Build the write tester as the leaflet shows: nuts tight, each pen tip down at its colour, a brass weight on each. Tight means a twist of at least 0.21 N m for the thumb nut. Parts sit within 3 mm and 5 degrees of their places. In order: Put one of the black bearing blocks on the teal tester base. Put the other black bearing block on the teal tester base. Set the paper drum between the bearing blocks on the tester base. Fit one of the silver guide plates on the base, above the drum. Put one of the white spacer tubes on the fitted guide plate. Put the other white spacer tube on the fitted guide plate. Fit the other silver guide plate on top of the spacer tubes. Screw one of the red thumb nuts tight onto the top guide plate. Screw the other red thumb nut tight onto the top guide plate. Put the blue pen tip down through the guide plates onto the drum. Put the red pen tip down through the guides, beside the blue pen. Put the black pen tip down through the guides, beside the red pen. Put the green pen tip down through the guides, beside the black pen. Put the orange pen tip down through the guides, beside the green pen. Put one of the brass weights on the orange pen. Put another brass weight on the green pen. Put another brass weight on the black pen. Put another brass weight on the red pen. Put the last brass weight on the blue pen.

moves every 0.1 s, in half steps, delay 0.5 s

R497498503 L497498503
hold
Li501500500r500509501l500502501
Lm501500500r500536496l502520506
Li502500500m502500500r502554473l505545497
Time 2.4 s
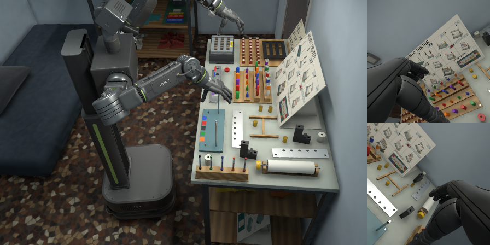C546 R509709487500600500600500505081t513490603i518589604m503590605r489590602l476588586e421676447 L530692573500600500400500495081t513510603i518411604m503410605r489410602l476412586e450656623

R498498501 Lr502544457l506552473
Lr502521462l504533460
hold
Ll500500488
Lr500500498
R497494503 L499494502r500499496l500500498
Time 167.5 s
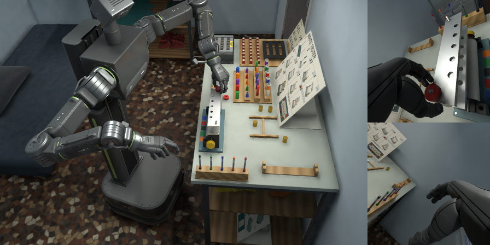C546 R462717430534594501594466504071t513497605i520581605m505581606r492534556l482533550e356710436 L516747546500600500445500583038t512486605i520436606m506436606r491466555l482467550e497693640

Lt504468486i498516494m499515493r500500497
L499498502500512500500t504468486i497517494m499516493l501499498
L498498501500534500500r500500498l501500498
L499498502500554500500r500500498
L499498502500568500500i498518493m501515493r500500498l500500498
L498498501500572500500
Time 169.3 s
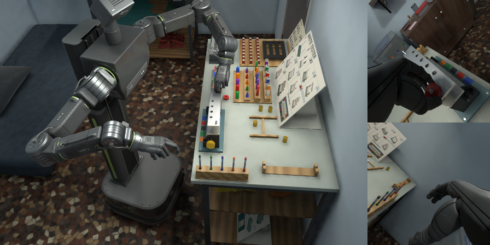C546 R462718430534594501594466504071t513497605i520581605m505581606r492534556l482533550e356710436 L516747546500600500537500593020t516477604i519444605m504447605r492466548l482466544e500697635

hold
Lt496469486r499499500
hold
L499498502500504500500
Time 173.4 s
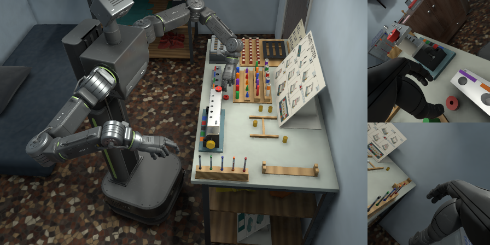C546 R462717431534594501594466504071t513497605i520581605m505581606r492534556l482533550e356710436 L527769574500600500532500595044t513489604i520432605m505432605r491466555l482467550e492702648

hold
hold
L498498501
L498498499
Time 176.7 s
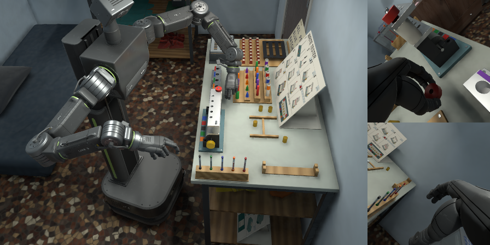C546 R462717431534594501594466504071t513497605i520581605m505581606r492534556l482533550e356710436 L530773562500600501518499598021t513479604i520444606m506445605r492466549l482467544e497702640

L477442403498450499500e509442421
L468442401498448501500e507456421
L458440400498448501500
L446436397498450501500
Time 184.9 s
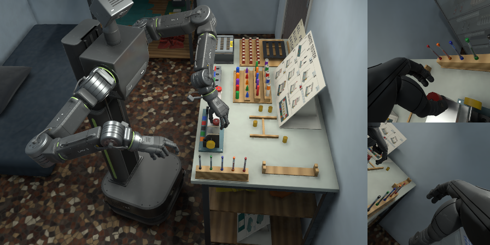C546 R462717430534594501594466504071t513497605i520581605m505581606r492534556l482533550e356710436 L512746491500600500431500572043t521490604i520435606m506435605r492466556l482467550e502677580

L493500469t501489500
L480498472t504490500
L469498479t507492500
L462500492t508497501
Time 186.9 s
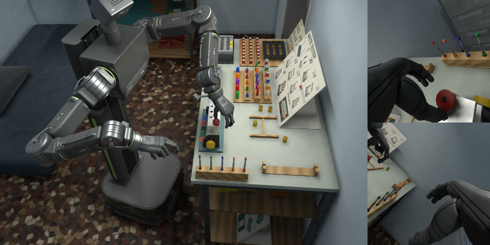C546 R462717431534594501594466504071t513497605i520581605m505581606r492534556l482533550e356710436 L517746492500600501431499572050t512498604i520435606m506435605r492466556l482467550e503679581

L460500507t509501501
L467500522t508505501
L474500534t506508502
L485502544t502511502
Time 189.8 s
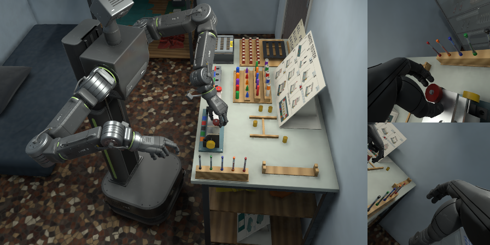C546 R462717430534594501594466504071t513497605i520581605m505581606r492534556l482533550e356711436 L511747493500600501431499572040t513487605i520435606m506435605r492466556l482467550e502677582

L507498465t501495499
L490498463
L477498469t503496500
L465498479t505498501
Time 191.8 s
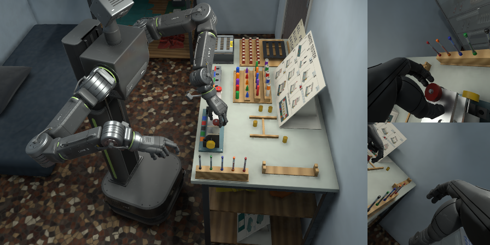C546 R462718430534594501594466504071t513497605i520581605m505581606r492534556l482533550e356710436 L510747494500600500431500572042t513489605i520435606m506435605r492466556l482467550e502676582

Lt500492500m500505500
Lt500498499i499504499
Lt502486496i499510497m499506498r500500499l500500499
Lt503474491i498515495m499511495r500500497l500500498
Lt504466486i497519493m499515493
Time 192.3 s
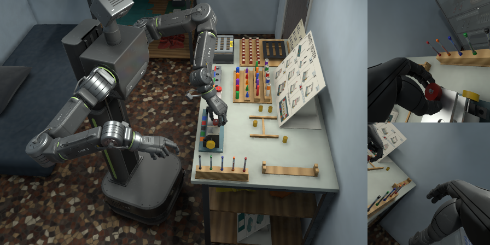C546 R462717430534594501594466504071t513497605i520581605m505581606r492534556l482533550e356710436 L510747494500600500431500572026t512481605i521443606m506442605r492466556l482467550e502676582

L497498503500512500500l501500498
L497498503500534500500t505470488m500513494r500500498l501500498
L499498502500554500500t505476492i498516495m500510496r500500498e509510525
L499498502500568500500r500500498l500500498
L497498503500572500500t503476492r500500498l500500498
L497498503498574501500t502473490i497518494m499511496r499500498
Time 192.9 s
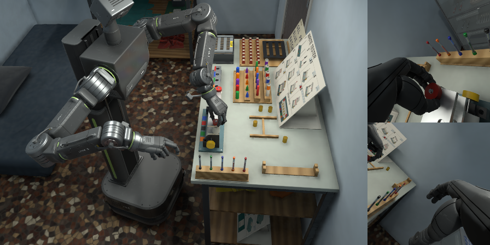C546 R462718430534594501594466504071t513497605i520581605m505581606r492534556l482533550e356710436 L510747494500600501431500573021t511478604i520445606m505446605r492466553l482467548e502676582

L497498503498574501500t502470488i496519493m499513495r499500498l500500498
L497498503498574501500t502468486i496521492m500514494r500500498
L497498503498574501500r500499498l500499499
L495498504498576501500i498522492l500499499
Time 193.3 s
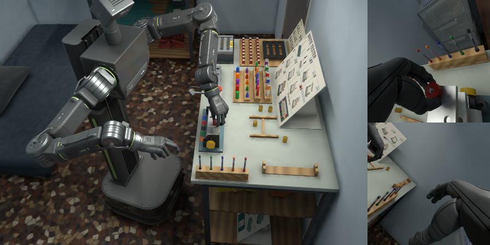C546 R462718430534594501594466504071t513497605i520581605m505581606r492534556l482533550e356711436 L510747494500600501455499589021t514478605i521444606m505446605r492466551l483467546e503677585

L495498504499576502500t500468486e505562482
L493498504501576502500
L493498506501564502500t498469486r500499499l500499499
L493498506499542502500
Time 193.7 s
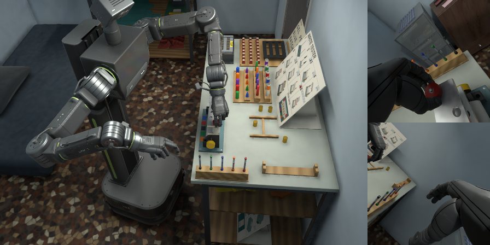C546 R462718430534594501594466504071t513497605i520581605m505581606r492534556l482533550e356711436 L510747494501600501494499600020t515478605i519444606m505447605r492466549l482467544e506684589

hold
Lt496469486m499512494
hold
L497498505500500500500t495469486
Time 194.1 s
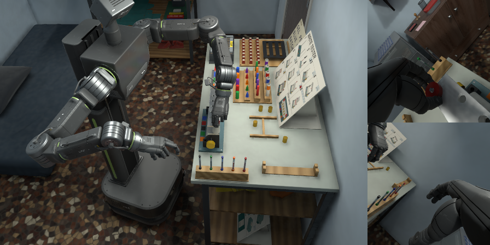C546 R462718430534594501594466504071t513497605i520581605m505581606r492534556l482533550e356711436 L511747493501600501535499594020t516478605i519443606m505447605r492465548l482466543e507694588

hold
Lt494470486i499523491
hold
hold
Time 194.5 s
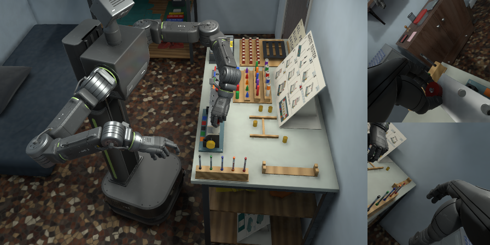C546 R462718430534594501594466504071t513497605i520581605m505581606r492534556l482533550e356711436 L511747493500600499547501588019t516477604i518443606m504447605r492464547l482465543e507698586

L497498505500518500500t497470487i496521492
L497496505500536500500
L497496505500552500500
L497496505500554500500
L497496505500540500500t501471488
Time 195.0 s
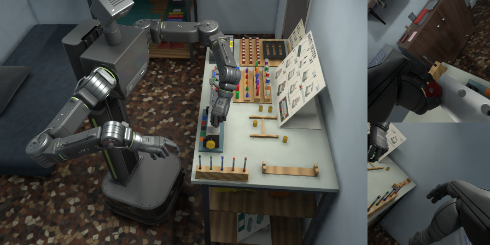C546 R462718430534594501594466504071t513497605i520581605m505581606r492534556l482533550e356711436 L511747493500600499546501589019t513477604i522444606m504447605r492464547l482465543e507698586

hold
hold
Lt503471488i494521492
hold
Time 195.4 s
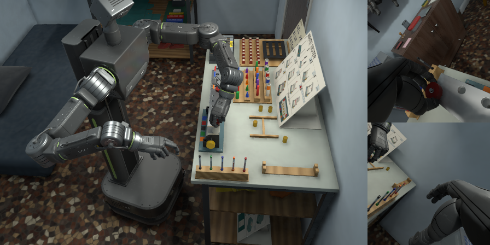C546 R462718430534594501594466504071t513497605i520581605m505581606r492534556l482533550e356711436 L511747493500600499558501581018t510476604i523445606m505447605r492464547l482465543e506700582

L498496507502502499500
hold
hold
hold
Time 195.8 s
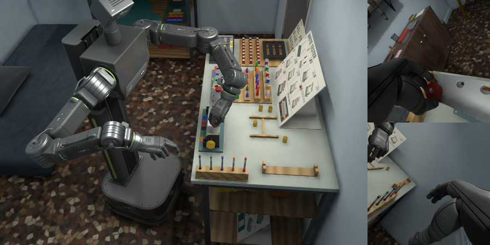C546 R462718430534594501594466504071t513497605i520581605m505581606r492534556l482533550e356711436 L510747493499600499571501570018t510476604i523445606m505447605r492464547l482465543e505702578

Lt502484496i496511497m500507498
Lt501500500i500501500m500501500
L500494506t500501500i500499500m500499500
L500494506t500501499i501499499m500499499
L499494504t500502499i500499499m500499499
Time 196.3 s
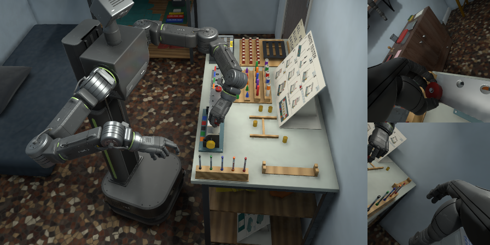C546 R462718430534594501594466504071t513497605i520581605m505581606r492534556l482533550e356710436 L510747493499600499572501570018t510476604i523445606m505447605r492464547l482465543e505702578

L499494504t500503500i500498500m500499499
Lt501507500i500492499m500493499r500500502l500501503
Lt502508501i498490499m501488500r500501503
Li498494499m501490500r500502506l501502505
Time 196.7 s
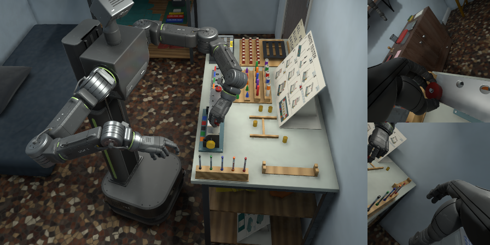C546 R462718430534594501594466504071t513497605i520581605m505581606r492534556l482533550e356711436 L510747493500600499572501569022t510478604i523443607m504445606r492464547l482465543e505702578

Lt502503501i498499500m501497501l500501502
Lt501501500m500501500r500500503l500500501
Li499501500r500500503l500500501
R511504509500498500500t500505500i500494500m500495500 L497488505r500500502l501501502
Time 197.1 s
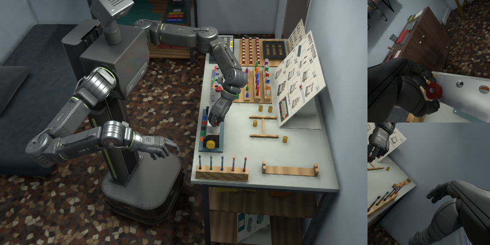C546 R462717430534594501594466504071t513497605i520581605m505581606r492534556l482533550e356710436 L511746494500600500572501569029t510481604i523439606m504441605r492464547l482465543e505701578

R533516520499494504500t500510500i500488500m500490500 L498470507l501501502
R561532531498488507500t500511500i500488500m500489500 L503456524498494501500r500500501e506472529
R587546542499482511500t500510500i500488500m500488500 L509450554496488501500l500500501
R603552550498476515500t500510500i500488500m500488500 L516454589497478503500
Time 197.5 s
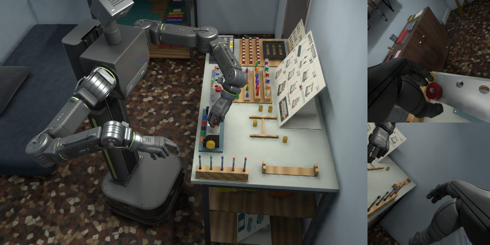C546 R462718430534594501594466504071t513497605i520581605m505581606r492534556l482533550e356710436 L511746494500600500572501569041t512487605i521434605m505433605r492466553l482467547e505701578

R609554555495468520500t500510500i500489500m500487500 L522456616495472505500
R607554555494464524500t500510500i500495500m500494500 L524460630493464506500l500499501e507484652
R604554552492462525500t500502500m500499499 L522464633493458506500e494482657
R601554551492460523500t500506498i500495499m500495498r500500499 L521468627491454507500
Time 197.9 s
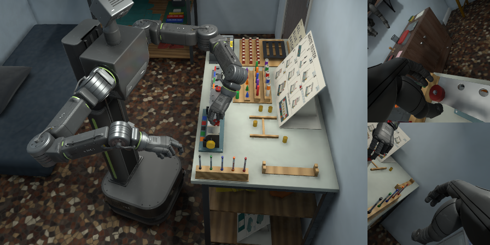C546 R468721433532595502594468508051t513507605i520569605m505571606r492534556l482533550e360707434 L511742495500600499571501571041t512487604i520434605m505434605r492466555l482468549e505699579

R604558552491460521500t500502500i500498500m500497500r500499500 L518474617491454507500
R606564553491464519500t500506499i500498500m500498500e665478525 L518478609491452507500
R607570555490468517500t501514497i499495499m500495499r500500498l500500498 L516480601491452505500
R593570549491476513500t500502500i500499500m500499500r500501500l500499500 L516482595491452505500
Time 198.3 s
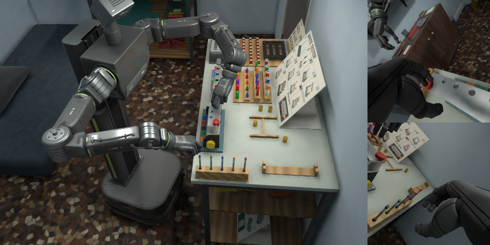C546 R485730441519598505595480526028t513518605i520558605m505559606r492534556l482533550e378694428 L515735513498600496558505581041t512487604i520434605m505434605r492466555l482467550e508696599

R567564538494484508500t500497501i500502501m500501501l500500501 L513482590490452503500
R537550523497490503500i500504501m500503501r500500501l500500501 L512482586490452503500
R516530512i500502500 L511482584490452501500
L510484582490452501500
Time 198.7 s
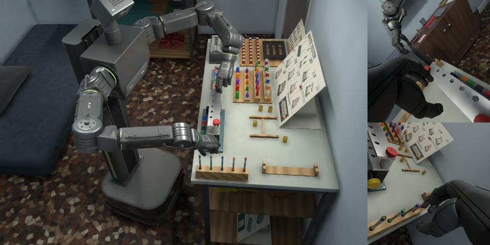C546 R502740448505600503589494546021t513523604i520556605m505556605r492533556l482533550e403686429 L518731531497599490534510593041t512487604i520434605m505434605r492466555l482467550e505694623

L511484584489452499500
L513484586489452499500
L515482589489452497500
L514482594489452497500
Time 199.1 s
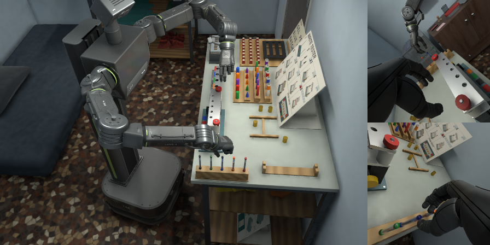C546 R513750454500600500584500554021t513523604i520557606m505556605r492534555l482533550e422688433 L521728546499599484507516598041t512487604i520434605m505434605r492466555l482467550e497694641

L513480600491452496500
L516480610491454496500
L519478619491454496500
L521476629493456496500
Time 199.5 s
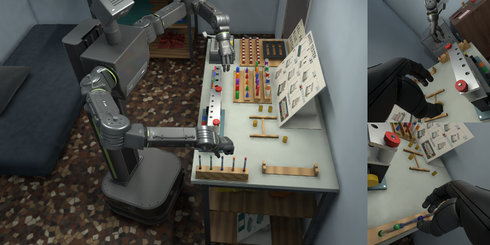C546 R513751454500600500584500555022t513522605i520557605m505557605r492534555l482533550e423690434 L524725559505597478481523595041t512487604i520434605m505434605r492466555l482467550e485696655

Re504502501 L521476633495460495500e411524537
L518476624495468495500
L516480601497476497500
L512486572498484499500
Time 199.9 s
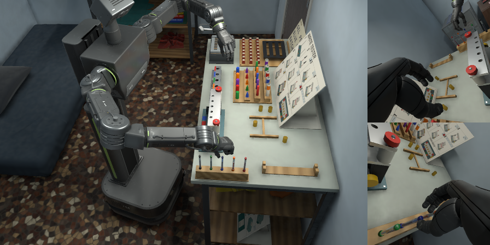C546 R513751454500600500584500555022t513522605i520557605m505557605r492534555l482533550e423690434 L527722576514596474456529585041t512487604i520434605m505434605r492466555l482467550e471698666

hold
L500496516
hold
hold
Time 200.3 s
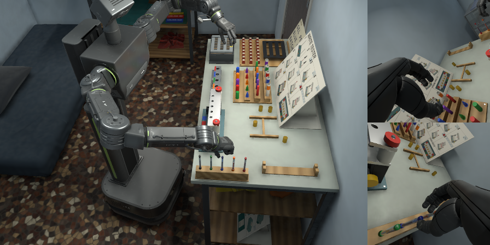C546 R513751454500600500584500555022t513522605i520557605m505557605r492534555l482533550e423690434 L531718597522594474440534573041t512487604i520434605m505434605r492466555l482467550e456702674

hold
hold
hold
R497498497 L497498497
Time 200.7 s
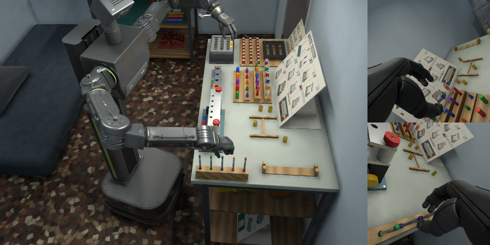C546 R513751454500600500584500555022t513522605i520557605m505557605r492534555l482533550e423690434 L532717604523594475436534569041t512487604i520434605m505434605r492466555l482467550e451703675

hold
L497498497
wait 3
R498522499
R498542499t500504500i500498500m500497500
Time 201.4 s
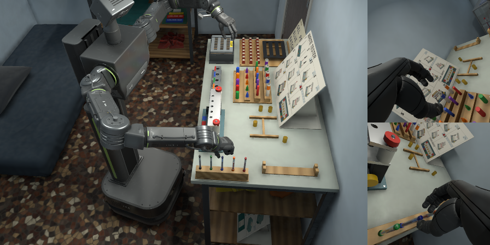C546 R513751454500600500584500555022t513522605i520557605m505557605r492534555l482533550e423690434 L532717604523594475436534569041t512487604i520434605m505434605r492466555l482467550e451703675

R498556499t500506500i500496500m500495500e511520503
R498554499i500496500m500495500
R498538499t500505500i500495500m500495500
Rt500505500i500495500m500495500
Rt500505500i500495500m500495500
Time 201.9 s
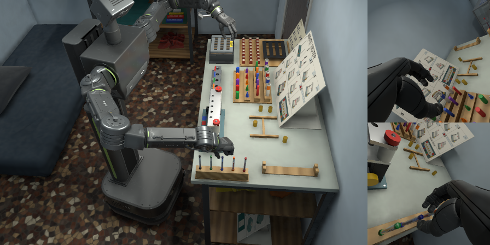C546 R513753454500600500584500555022t513522605i520557605m505557605r492534555l482533550e423690434 L532717604523594475436534569041t512487604i520434605m505434605r492466555l482467550e451703675

Rt500505500i500495500m500494500
Rt500505500i500495500m500494500
Rt500502499i500499499m500499499
Rt500505498i499498499m500500499r500500498l500500499
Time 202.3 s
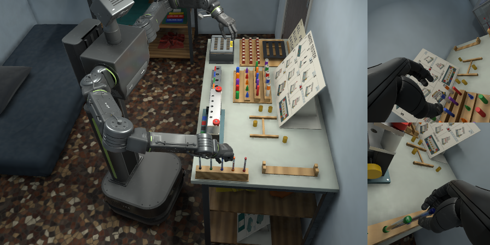C546 R513761454500600500584500555010t513529605i520552605m505550605r492534555l482533550e424693434 L532717604523594475436534569041t512487604i520434605m505434605r492466555l482467550e451703675

Rl500500498
R498486501t500507498i499495499m500497499r500500497
R498462501t501506499l501500498
R498438501
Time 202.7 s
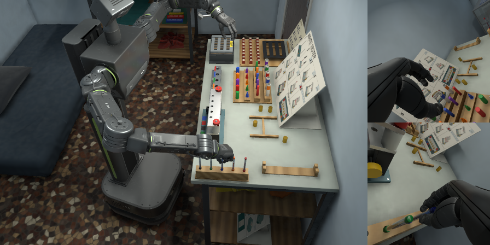C546 R513761454500600500584500555001t513532605i520547606m505544606r492534555l482533550e425694434 L532717604523594475436534569041t512487604i520434605m505434605r492466555l482467550e451703675

R498420499
R500412508500502500500m500499500r500501499l500501499
R505404524500506500500e501446510
R513406548500512500500
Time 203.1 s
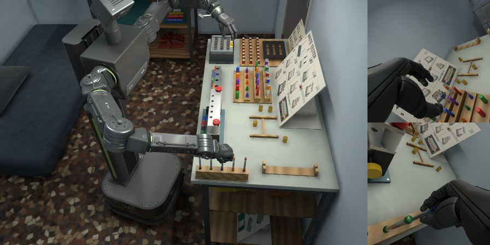C546 R513760454500600500584500555000t512534604i520548606m505545605r492534553l482533548e425694434 L532717604523594475436534569041t512487604i520434605m505434605r492466555l482467550e451703675

R525414574500516500500
R531428597500520500500
R537442610500524500500
R535450619500528500500e553428562
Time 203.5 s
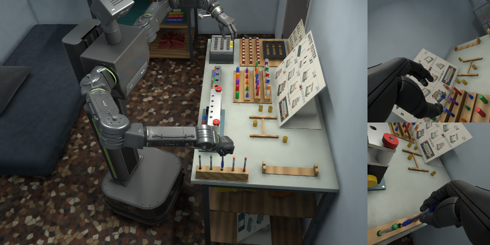C546 R513748454500600500584500554000t512534605i520548606m505544605r492534552l482533547e423689434 L532717604523594475436534569041t512487604i520434605m505434605r492466555l482467550e451703675

R532456624500532500500e555430570
R523458628502536499500e551428577
R512460632502538499500e544436577
R499460631502540499500e538434583
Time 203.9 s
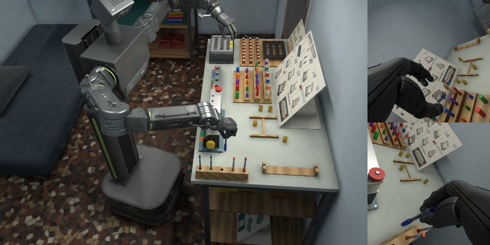C546 R518735466500600500589500546000t512534605i520548606m505544605r492535551l482534546e425679438 L532717604523594475436534569041t512487604i520434605m505434605r492466555l482467550e451703675

R486460630501540498500
R473460628501538498500t502506498i499495498r500500499
R460460625502536499500
R451462622500532500500e512452580
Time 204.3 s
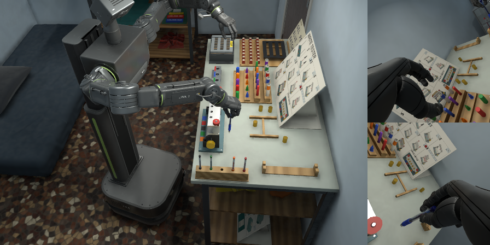C546 R523727487500600500596501530000t512534605i520548606m505544605r492535551l482534546e434667448 L532717604523594475436534569041t512487604i520434605m505434605r492466555l482467550e451703675

R444466619500528500500e515474562
R442474614500522500500e516482558
R446484604502516499500
R455500583502512499500
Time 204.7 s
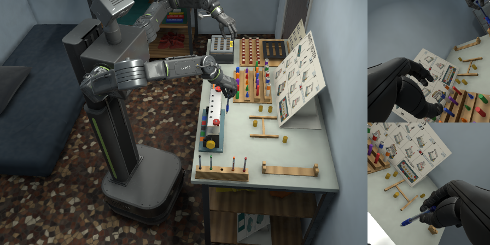C546 R522721508500600500600500508000t513534605i520548606m505544605r492535551l482534546e439656462 L532717604523594475436534569041t512487604i520434605m505434605r492466555l482467550e451703675

R469520554
R483524528
R492518508
hold
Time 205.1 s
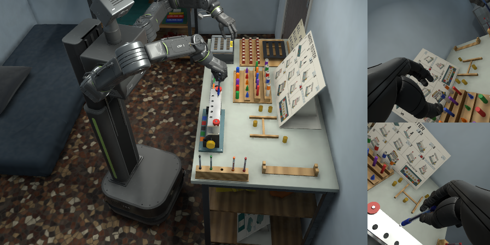C546 R513716528500600500600500493000t513534605i521548606m505544605r492535551l482534546e441649474 L532717604523594475436534569041t512487604i520434605m505434605r492466555l482467550e451703675

hold
R496500499500502500500
hold
hold
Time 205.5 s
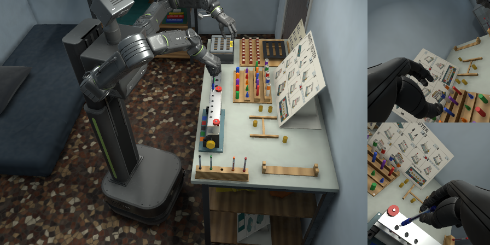C546 R509718537500600500599500489000t513534605i521548606m505544605r492535551l482534546e443647482 L532717604523594475436534569041t512487604i520434605m505434605r492466555l482467550e451703675

R498498499500500500500
R498500499
R496502499499500496500
R491508498496500495500
